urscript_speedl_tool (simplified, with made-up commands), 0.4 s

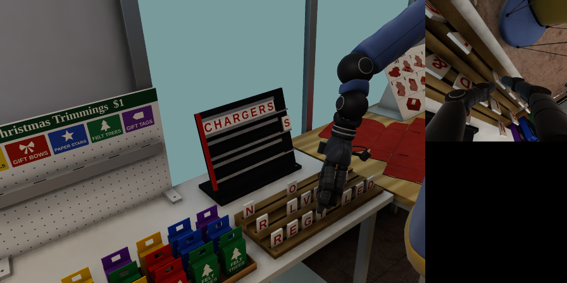R 257 569 766, -29 94 -18, -13 -23 -97, 30, tips 0 -12 176, 15 19 178, -15 62 178. Camera 627, -4 43 90, 100 9 0

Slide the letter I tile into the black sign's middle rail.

speedl(in_tool([0.009, -0.002, 0.021, 0.00, 0.00, 0.00]), a=5)
rq_move(205)
set_thumb([0.000, 0.000, 0.000])
set_index([0.000, 0.000, 0.000])
set_middle([0.000, 0.000, 0.000])
